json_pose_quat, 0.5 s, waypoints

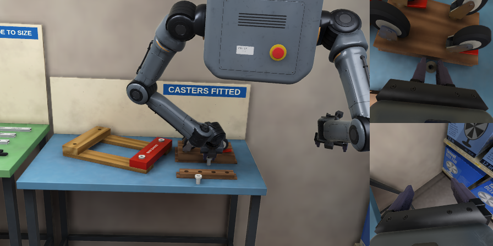R 315 -357 159, 70 -28 -65, -34 -94 4, 94. L 329 148 43, 60 11 -79, 19 -98 1, 28. Base. Camera -1250 47 761, 93 13 -34, 15 -99 5
{"right": {"position": [0.315, -0.357, 0.159], "rotation": [0.091, 0.896, -0.147, 0.408], "gripper": 0.094}, "left": {"position": [0.329, 0.148, 0.043], "rotation": [0.028, -0.942, -0.090, -0.323], "gripper": 0.028}, "base": [0.000, 0.000, 0.000]}

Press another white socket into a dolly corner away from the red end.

{"left": {"position": [0.331, 0.157, 0.112], "rotation": [0.032, -0.941, -0.093, -0.325], "gripper": 0.000}}
